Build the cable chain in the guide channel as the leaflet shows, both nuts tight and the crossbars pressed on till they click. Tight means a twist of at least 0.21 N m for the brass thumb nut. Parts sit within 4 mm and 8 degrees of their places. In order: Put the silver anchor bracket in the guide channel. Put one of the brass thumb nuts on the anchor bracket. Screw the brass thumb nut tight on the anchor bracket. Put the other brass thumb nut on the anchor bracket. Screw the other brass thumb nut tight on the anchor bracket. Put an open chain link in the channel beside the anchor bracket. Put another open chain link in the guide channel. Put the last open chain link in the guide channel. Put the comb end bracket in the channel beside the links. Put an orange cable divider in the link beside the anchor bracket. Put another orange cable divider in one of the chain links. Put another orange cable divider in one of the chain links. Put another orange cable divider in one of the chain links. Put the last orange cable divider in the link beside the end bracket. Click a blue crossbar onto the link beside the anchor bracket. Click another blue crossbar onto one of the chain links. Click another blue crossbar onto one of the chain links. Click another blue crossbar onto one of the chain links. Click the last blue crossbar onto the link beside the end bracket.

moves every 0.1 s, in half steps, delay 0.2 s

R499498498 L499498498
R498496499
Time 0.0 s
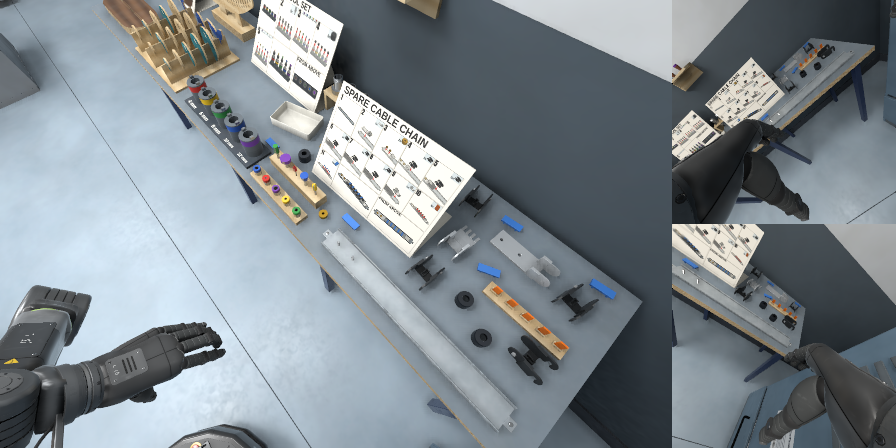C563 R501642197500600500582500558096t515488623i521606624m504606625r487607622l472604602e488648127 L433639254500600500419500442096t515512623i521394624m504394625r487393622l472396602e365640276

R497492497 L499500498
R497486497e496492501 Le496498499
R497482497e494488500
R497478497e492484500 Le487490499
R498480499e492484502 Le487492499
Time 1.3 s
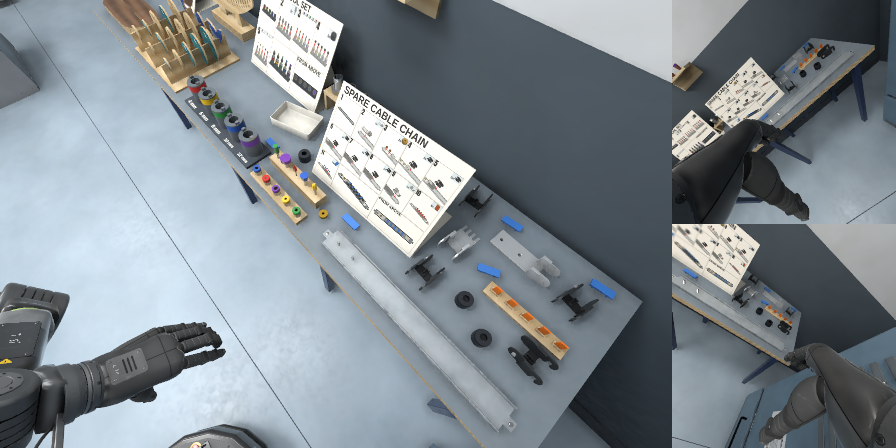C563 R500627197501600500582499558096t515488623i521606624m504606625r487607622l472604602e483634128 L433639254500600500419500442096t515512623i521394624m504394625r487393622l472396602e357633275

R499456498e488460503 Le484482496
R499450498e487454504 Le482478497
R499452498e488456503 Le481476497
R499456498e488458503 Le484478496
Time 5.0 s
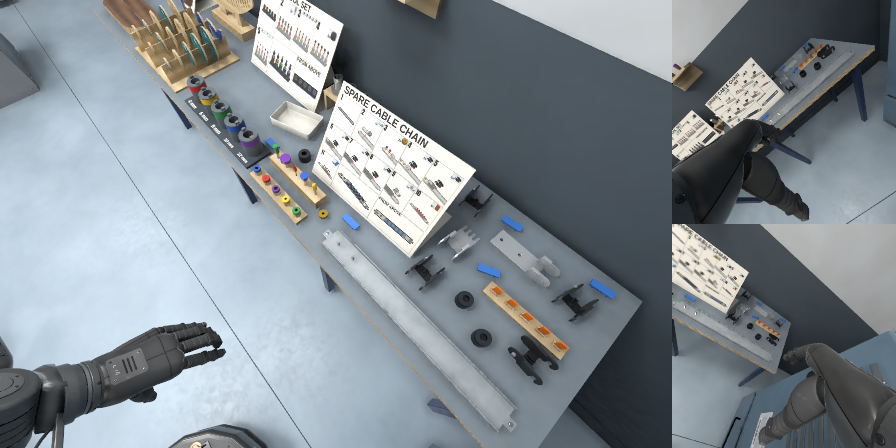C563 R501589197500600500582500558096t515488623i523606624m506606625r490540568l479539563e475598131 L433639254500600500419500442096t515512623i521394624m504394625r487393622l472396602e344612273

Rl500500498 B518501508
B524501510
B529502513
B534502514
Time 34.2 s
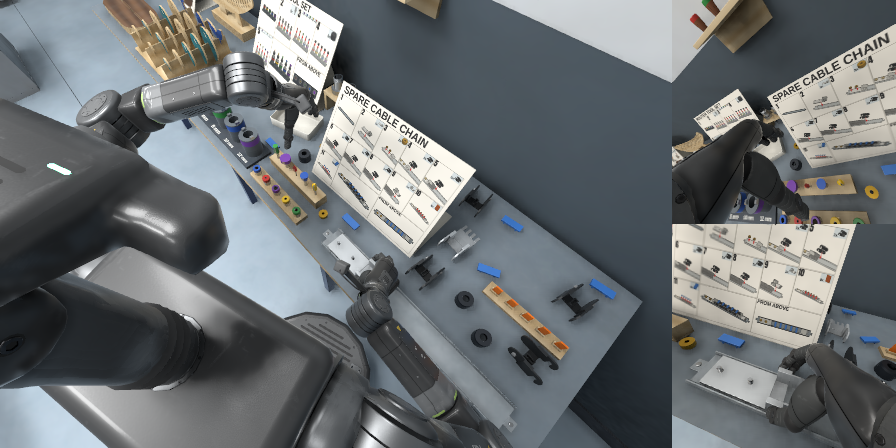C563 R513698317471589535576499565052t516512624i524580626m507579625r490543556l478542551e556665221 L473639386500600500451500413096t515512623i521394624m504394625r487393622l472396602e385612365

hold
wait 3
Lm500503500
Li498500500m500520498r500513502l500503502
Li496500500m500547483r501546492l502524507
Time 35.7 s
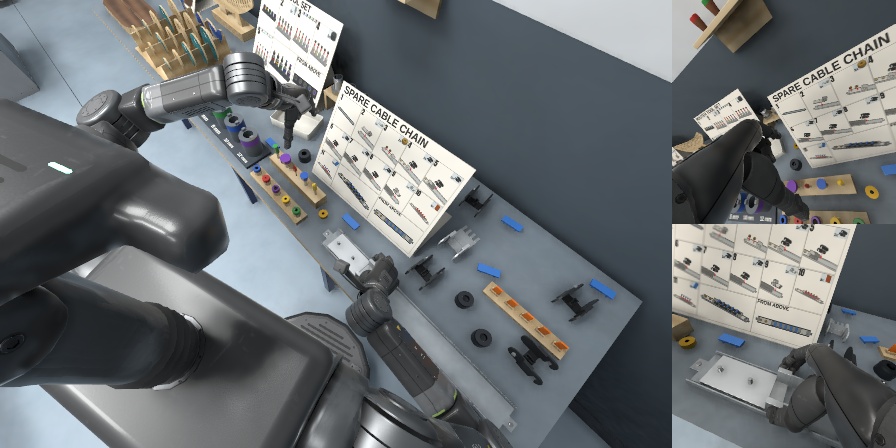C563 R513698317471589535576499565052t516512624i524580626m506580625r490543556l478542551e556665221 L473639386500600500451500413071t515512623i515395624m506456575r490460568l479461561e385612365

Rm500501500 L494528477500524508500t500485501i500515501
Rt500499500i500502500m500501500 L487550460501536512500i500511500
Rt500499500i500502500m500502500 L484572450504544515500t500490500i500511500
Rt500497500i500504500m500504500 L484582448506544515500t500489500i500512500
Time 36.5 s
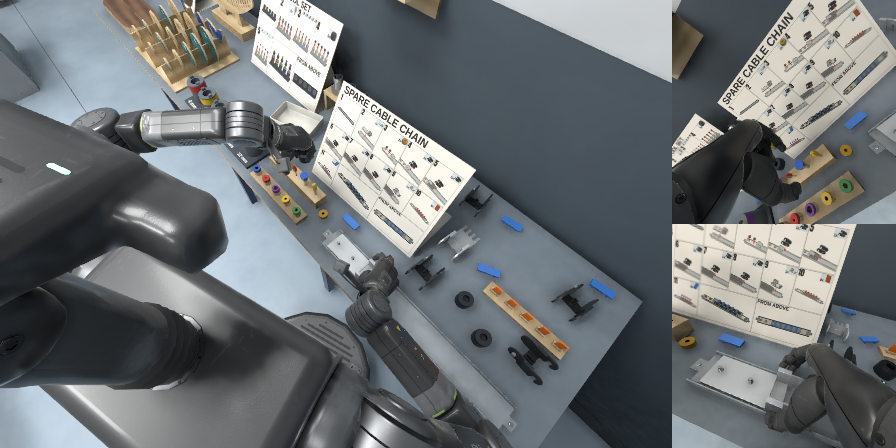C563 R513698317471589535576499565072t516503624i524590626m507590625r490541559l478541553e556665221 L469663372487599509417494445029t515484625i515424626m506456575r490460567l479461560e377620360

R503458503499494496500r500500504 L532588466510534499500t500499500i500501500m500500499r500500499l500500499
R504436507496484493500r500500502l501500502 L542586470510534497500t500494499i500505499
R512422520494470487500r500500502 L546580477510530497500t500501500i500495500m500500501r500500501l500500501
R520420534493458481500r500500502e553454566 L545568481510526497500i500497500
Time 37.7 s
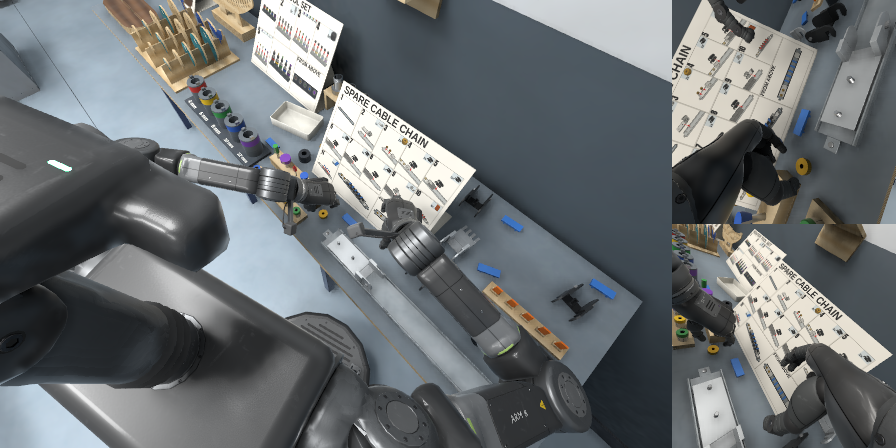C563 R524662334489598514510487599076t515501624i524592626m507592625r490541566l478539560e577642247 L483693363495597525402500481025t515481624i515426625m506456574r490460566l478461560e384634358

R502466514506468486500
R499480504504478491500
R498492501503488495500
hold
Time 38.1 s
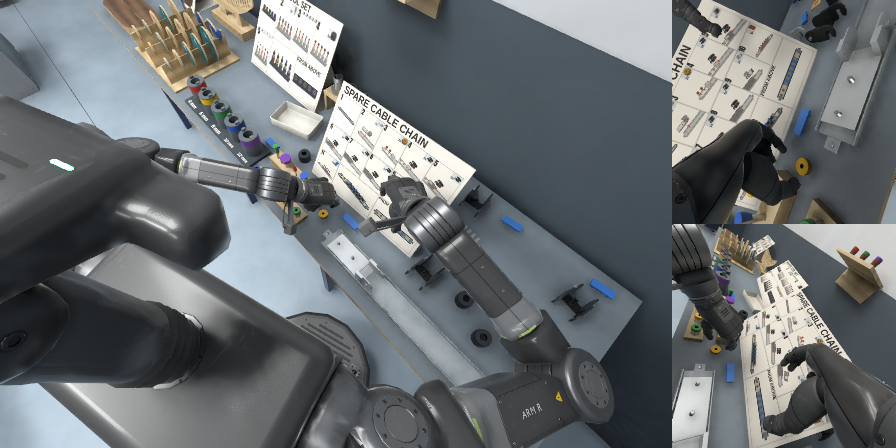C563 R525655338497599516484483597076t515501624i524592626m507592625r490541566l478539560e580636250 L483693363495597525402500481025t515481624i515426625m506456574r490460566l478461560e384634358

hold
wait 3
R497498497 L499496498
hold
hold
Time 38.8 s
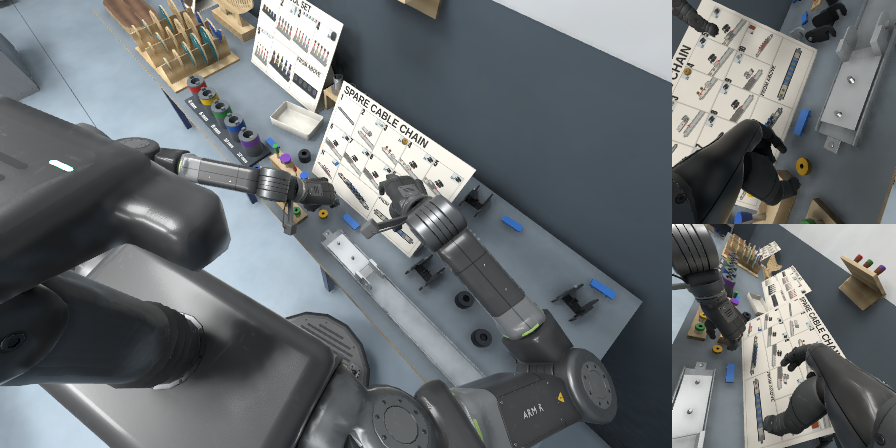C563 R525655339497598517482483597076t515501624i524592626m507592625r490541566l478539560e580636249 L483693363495597525402500481025t515481624i515426625m506456574r490460566l478461560e384634358

hold
L498508499
L498518501
L500526500
L500528500
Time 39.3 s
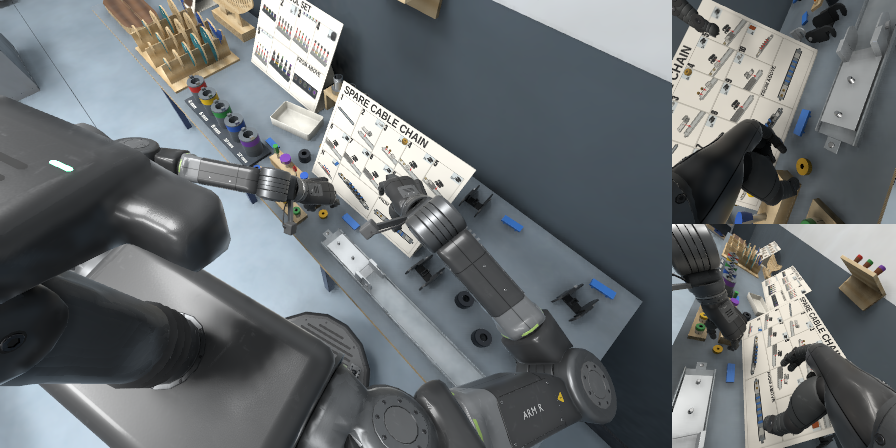C563 R525655338497599517482483597076t515501624i524592626m507592625r490541566l478539560e580636249 L482694363495597525402500481025t515481624i515426625m506456574r490460566l478461560e384635358

L499526498
L499522498
L500514500
L499510498
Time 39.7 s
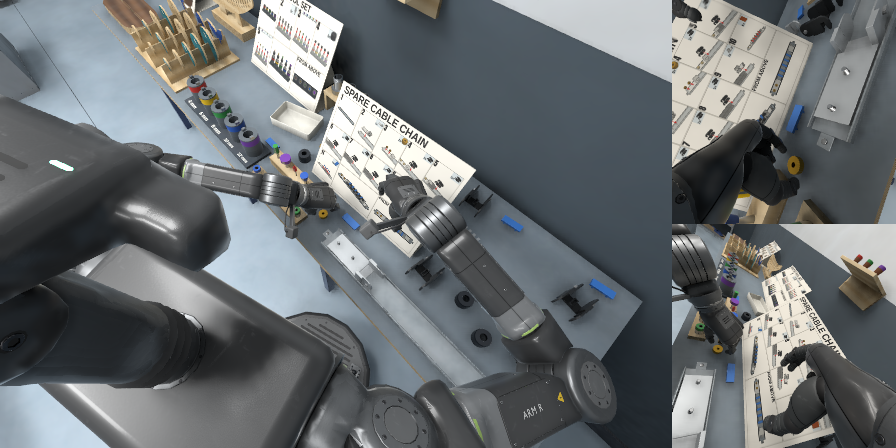C563 R525655338497599517482483597076t515501624i524592626m507592625r490541566l478539560e580636250 L483700363495597525402500481025t515481624i515426625m506456574r490460566l478461560e385638357

hold
hold
hold
L498498501
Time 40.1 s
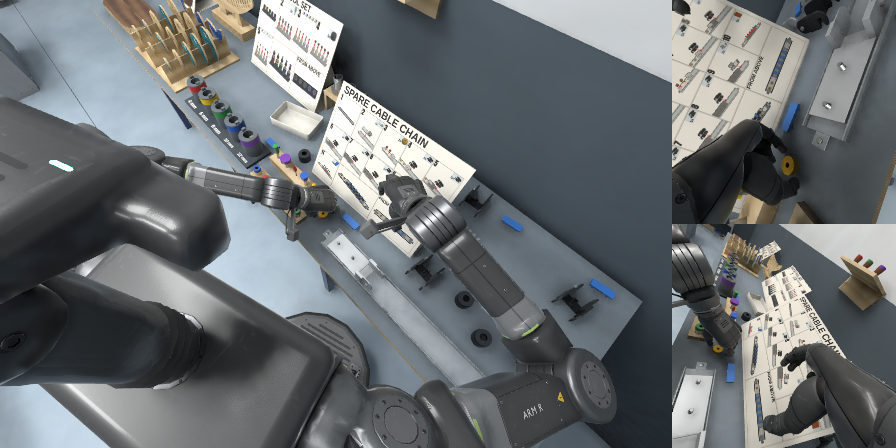C563 R525655338497599517482483597076t515501624i524592626m507592625r490541566l478539560e580636250 L483702363495597525402500481025t515481624i515426625m506456574r490460566l478461560e385639356

L498500501
L499504498
L499506498
L499506498
L499506498
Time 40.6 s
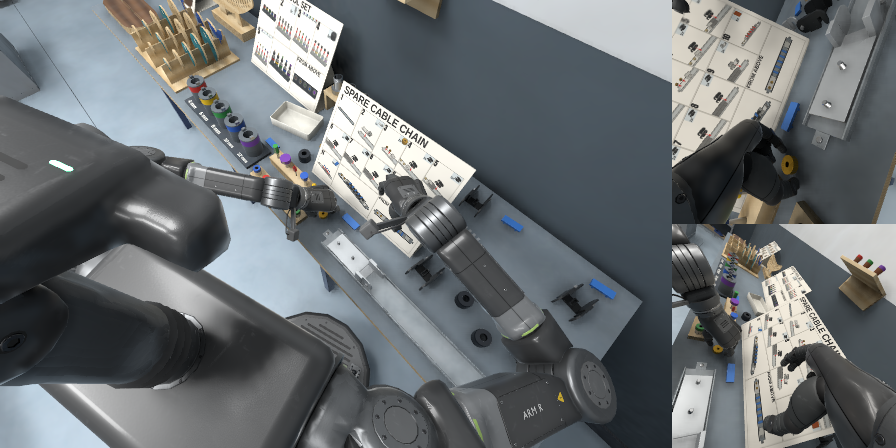C563 R525655338497599517482483597076t515501624i524592626m507592625r490541566l478539560e580636250 L483703363495597525402500481025t515481624i515426625m506456574r490460566l478461560e385639356

L499498498
hold
hold
hold
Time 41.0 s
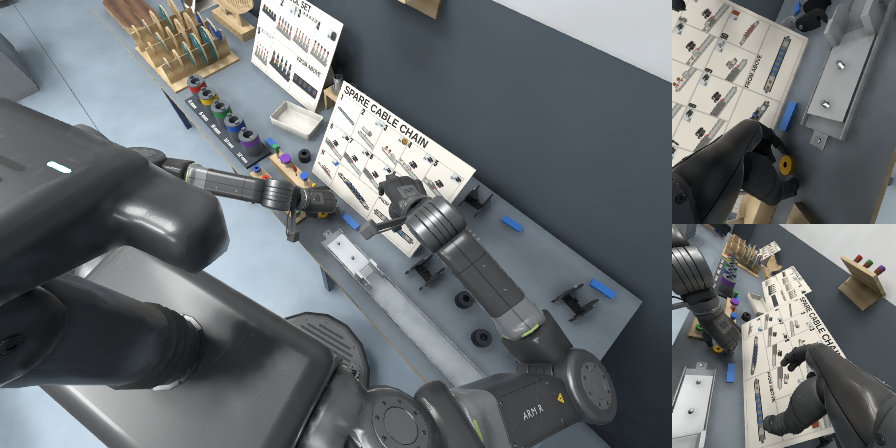C563 R525655338497598517482483597076t515501624i524592626m507592625r490541566l478539560e580636249 L483703363495597525402500481026t515481624i515426625m506456574r490460566l478461560e385639356

hold
Li499499501
Lt500497500i500502500
Lt500495500i500504500
Li500506500
Lt500496500
Lt500497500i500505500
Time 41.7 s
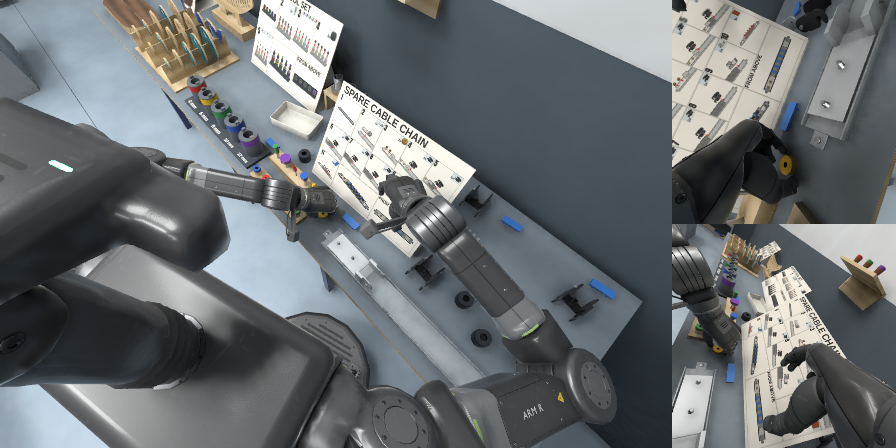C563 R525655338497599517482483597076t515501624i524592626m507592625r490541566l478539560e580636250 L483703363495597525402500481020t515477624i515428625m506456574r490460566l478461560e385639356

L498498499t500497501i500506500
Lt500497500i500506500
Lt499496500i500506500
Lt500498499i500503499
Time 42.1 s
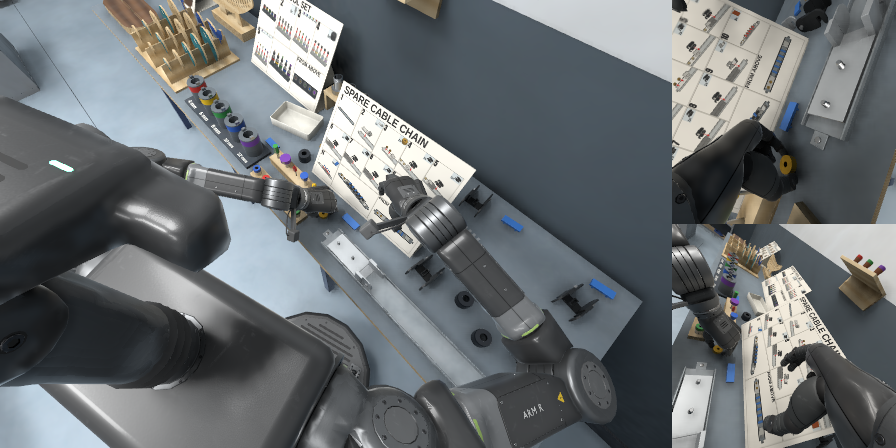C563 R525655338497598517482483597076t515501624i524592626m507592625r490541566l478539560e580636250 L483703363495597525402500481015t515474625i515434626m506456574r490460566l478461560e385639356

Lt500493499i501508498m500500499r500500499l500500499
Lt501488497i502512496m500500497r500500497l501500497
Lt501484496i502515495
Lm500500497r500500497l501499497
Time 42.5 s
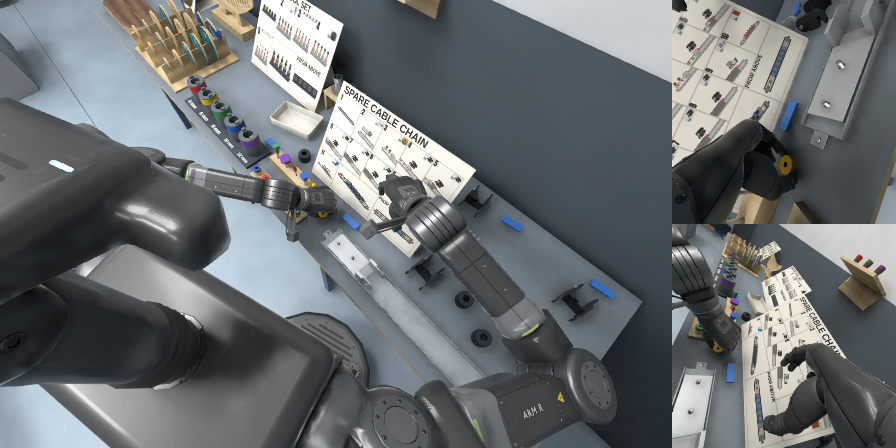C563 R525655338497599517482483597076t515501624i524592626m507592625r490541566l478539560e580636250 L483703363495597525402500481012t515473624i515436625m506456573r490460565l479461558e385639356

Lt501487497i502512497m500500497r500500497
Lt501492498i501508498m500500497r500500497l500500498
Lt501493499i501506499m500500497r500500497l500500498
L499492498m500500497l500500498
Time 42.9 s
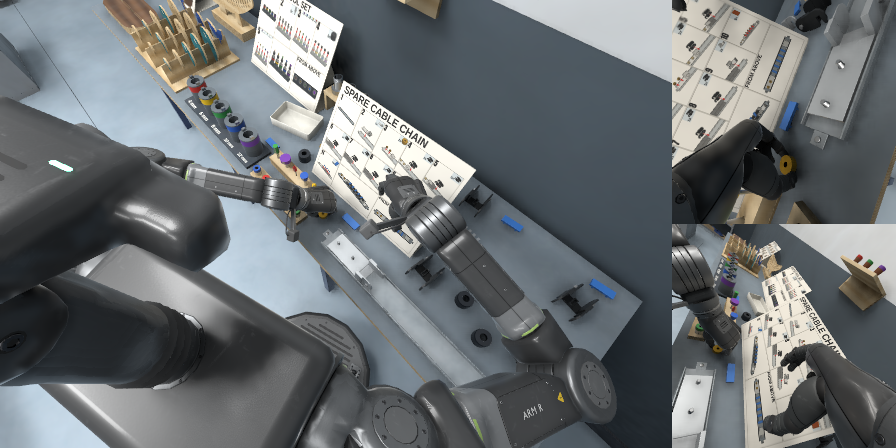C563 R525655338497599517482483597076t515501624i524592626m507592625r490541566l478539560e580636250 L482703363495597525402500481012t515473624i515436625m507456569r490460561l479460555e385639356

L499482498m500500497r500499498l500499498
L500466494501496498500t500493498
L500452485502490493500
L503454466505480486500i501508498r500498499
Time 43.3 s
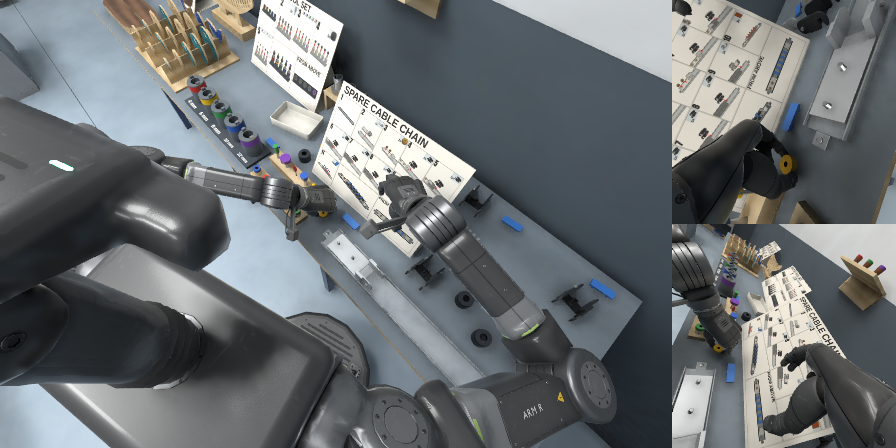C563 R525655338497599517482483597076t515501624i524592626m507592625r490541566l478539560e580636250 L483700363495597526402501480012t516473625i515435626m507456566r490460558l478459553e384638356

L509464443507470481500
L522474430505464486500i501509498
L531476431501460498500t500491498i501510497m500500499
L540482433496460509500t500489498i502511497m500499498r499499499l500499499e610556486
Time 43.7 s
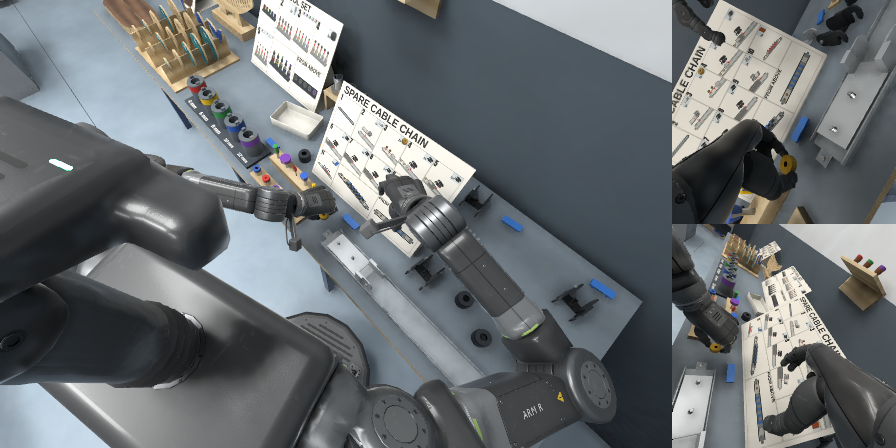C563 R524655338497599517482483597076t515501624i524592626m507592625r490541566l478539560e580636250 L485692353500596528408511462012t516473624i515436626m507456565r490458558l478459553e386646352

L547488431492460515500t500488497i502512496
L540498441492468515500t500486497i502513496
L525514462494480510500t501485496i502514495m500500499r500500499l500500499
L509520481497490505500
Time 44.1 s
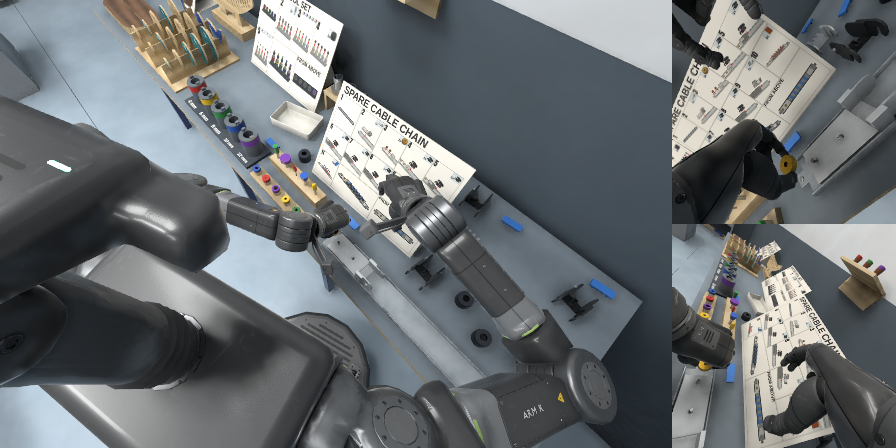C563 R525655338497598517482483597076t515501624i524592626m507592625r490541566l478539560e580636250 L493690340486597522421503439012t515473624i515436625m507455564r490457557l478458552e409656348

L500518492499496502500t500490497i501510497
L496512499t500493499i501506499
Lm500500501r500500501l501500501
hold
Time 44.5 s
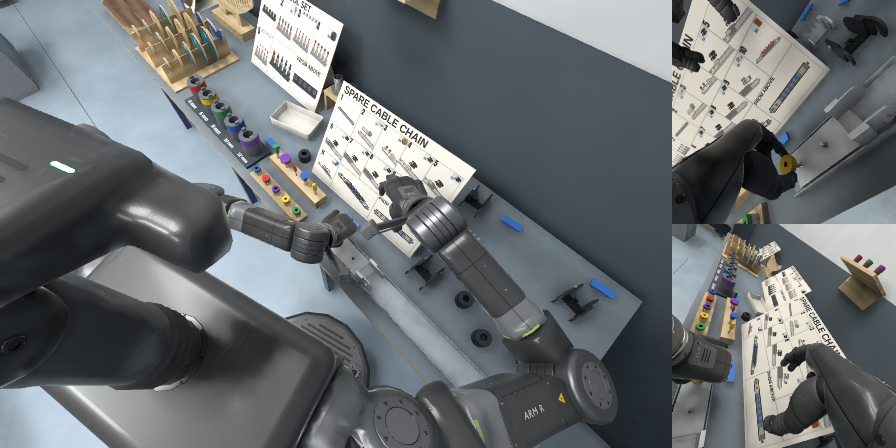C563 R525655338497598517482483597076t515501624i524592626m507592625r490541566l478539560e580636250 L494694338483596520424500435012t515473624i515436625m507455563r490457556l478458551e412659345

Lt500494498i501508498m500501502l501501501
hold
hold
hold
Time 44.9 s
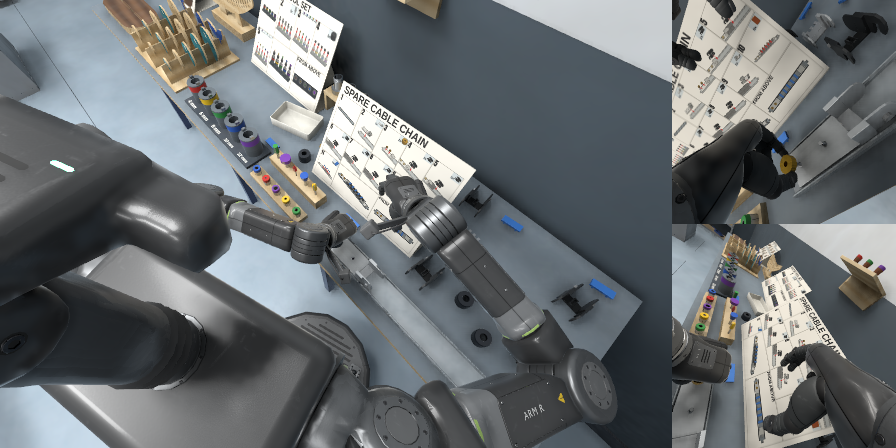C563 R525655338497598517482483597076t515501624i524592626m507592625r490541566l478539560e580636249 L494695338483596520424500435012t515473624i515435626m507456565r490457557l479459552e412659345

hold
L500500500
L501502502
L501504502
L499508502501500498500
L498510501
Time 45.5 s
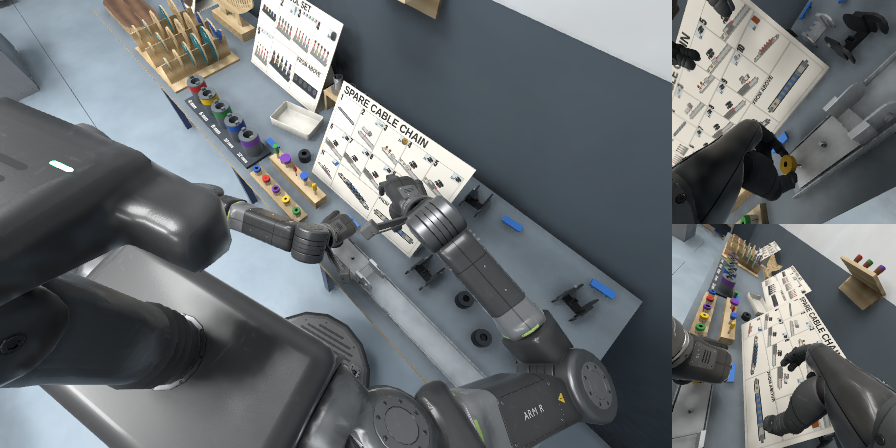C563 R525655338497598517482483597076t515501624i524592626m507592625r490541566l478539560e580636249 L494695338483596520424500435012t515473624i515436626m507456565r490457557l479459552e412659345

L498510499
L498510501
L498510501
L498510501
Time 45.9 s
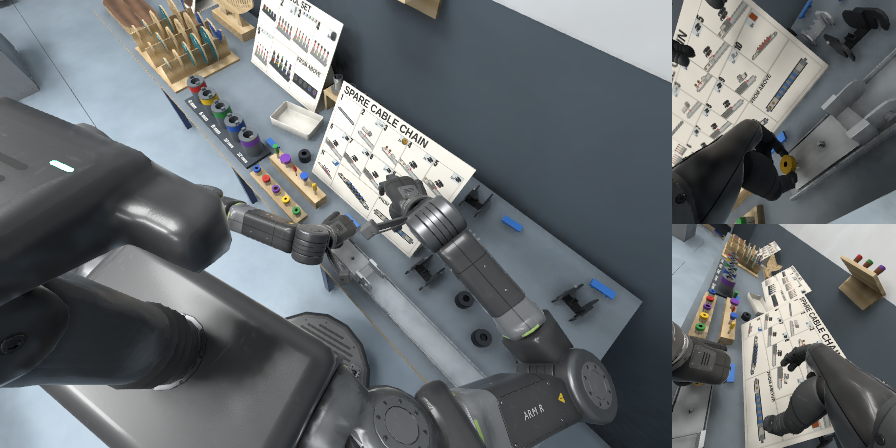C563 R525655338497598517482483597076t515501624i524592626m507592625r490541566l478539560e580636249 L494697338484596521424501435012t515473624i515436626m507456565r490457557l479459552e411660345

L498510499
L498498499t501491498r500500501
Lt501489498i501509498m500499499r500500499
Ll500499499
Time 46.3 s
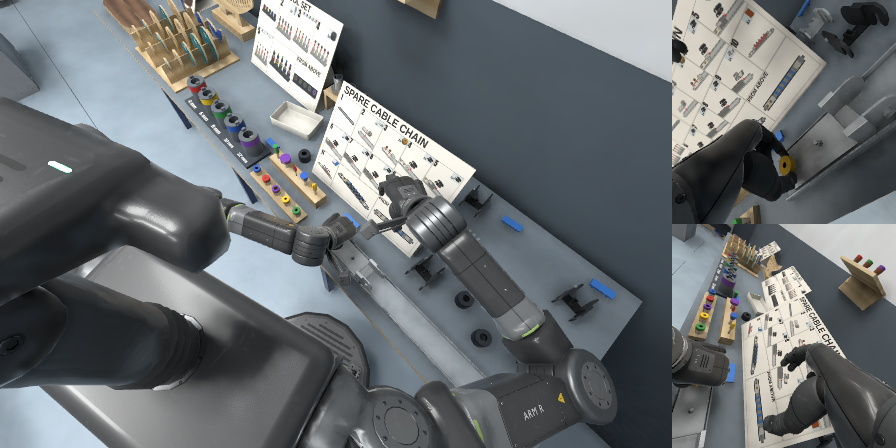C563 R525655338497598517482483597076t515501624i524592626m507592625r490541566l478539560e580636249 L494699339484596521424501435012t514473624i515437625m507456565r490457557l479459552e411660344

Lt501490498
Lm500500499
hold
hold
Lt501496499i501504499
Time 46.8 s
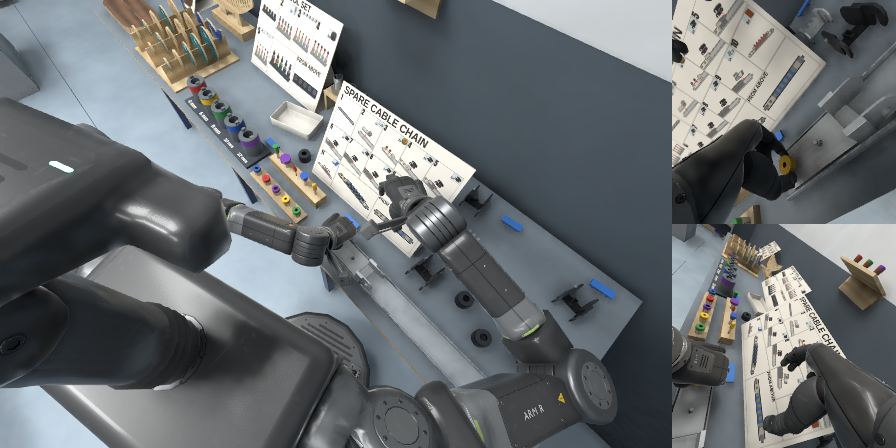C563 R525655338497598517482483597076t515501624i524592626m507592625r490541566l478539560e580636249 L494699339484596521424501435014t515474624i515435626m507455563r490457556l478458551e411660344

Lt500501500i500499500
hold
Lt500501500i500498500
Lt500502500i500498500
Lt500503500i500497500
Lt500507500i500492500m500501505r500501504l500500502
Lt500504500m500501506l501502505
Li500496500m499500506r500503504l500501503
Lm499500506r500501505l500502504
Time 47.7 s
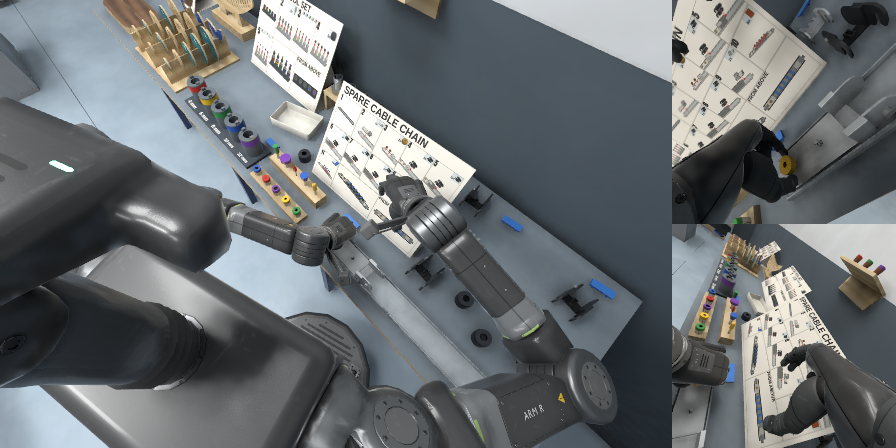C563 R525655338497598517482483597076t515501624i524592626m507592625r490541566l478539560e580636249 L494699339484596521424501435022t515479624i515429626m507456566r490458558l478458552e411660344

L498498501495500497500m500500505r500501505l500501504
L496498501489500491500r500499503l501501503
L494498502481500484500r500500502l501500502
L494498502476500480500
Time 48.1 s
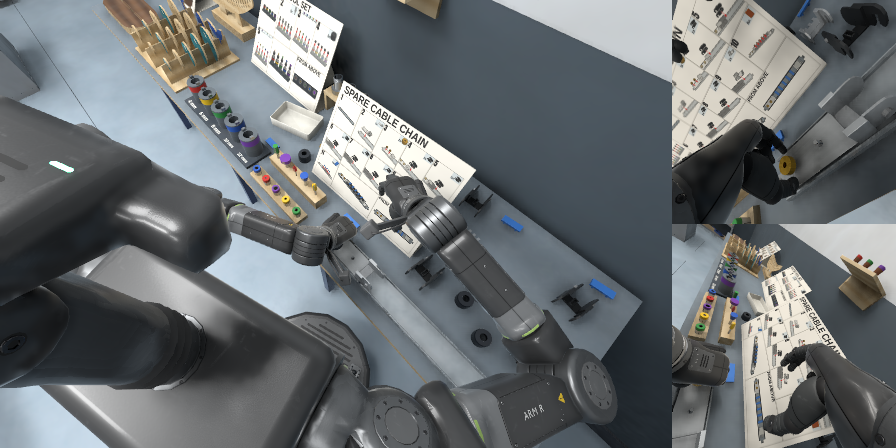C563 R525655338497598517482483597076t515501624i524592626m507592625r490541566l478539560e580636249 L494699339485597518424501435024t514480624i515426626m506456573r490460565l478461558e409660344

L495496504478500481500
L494496502484500486500
L491496496490500492500
L486496487
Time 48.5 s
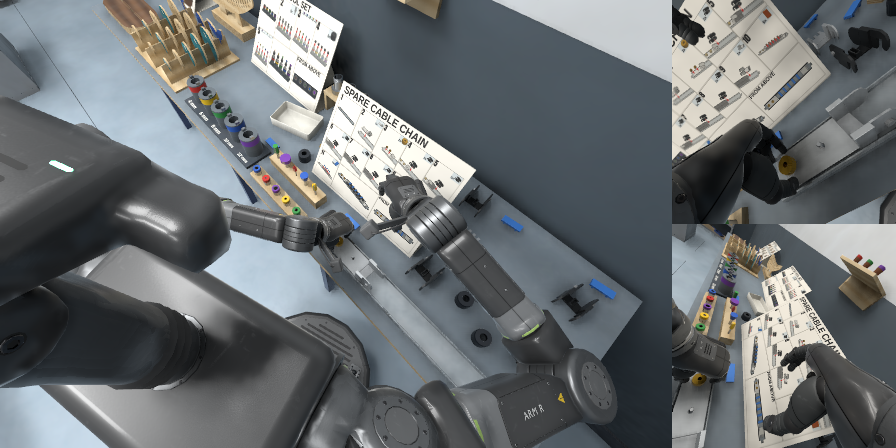C563 R525655338497598517482483597076t515501624i524592626m507592625r490541566l478539560e580636249 L494699339497600504424500435024t514480624i515426626m507456574r490460566l479461559e400659344

L490496478499500498500
L499498467
L500498461i500502499
L489498461i500505499
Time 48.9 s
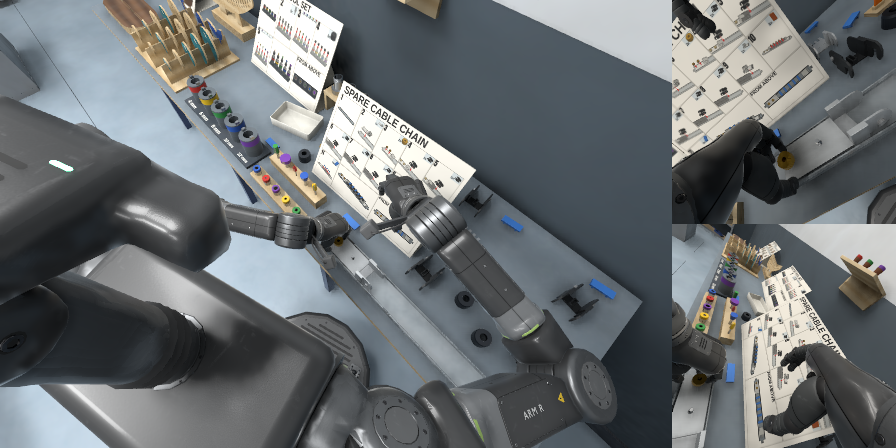C563 R525655338497598517482483597076t515501624i524592626m507592625r490541566l478539560e580636249 L492698336500600501424501435025t514480624i515424626m507456574r490460566l479461559e399660343

L479498475i500504499e489500497
L468500490
L465500510i500500501
L468500525i500499500
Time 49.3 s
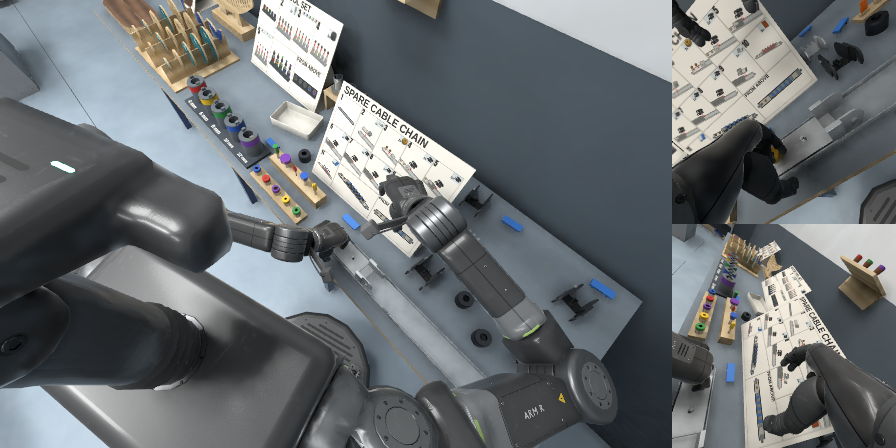C563 R525655338497598517482483597076t515501624i524592626m507592625r490541566l478539560e580635249 L491698329500600501424500435023t514480624i515427625m507456574r490460566l479461559e398662341

L479500537
L493500543i498495500
L509500539i498491501
L523500529i498488502
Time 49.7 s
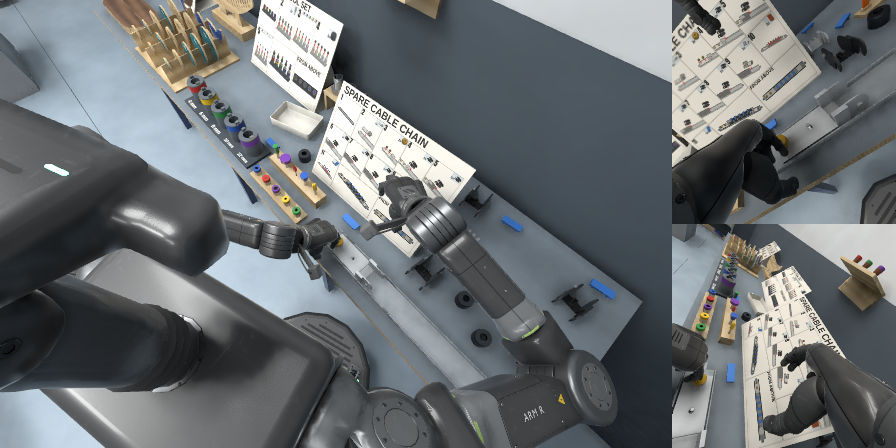C563 R525655338497598517482483597076t515501624i524592626m507592625r490541566l478539560e580635249 L485698332500600500424501435020t514480624i516433624m507456574r490460566l479461559e391658343

L532500510i498487502
L538500494i499489501
L533498476
L523498465500500500500i501499500
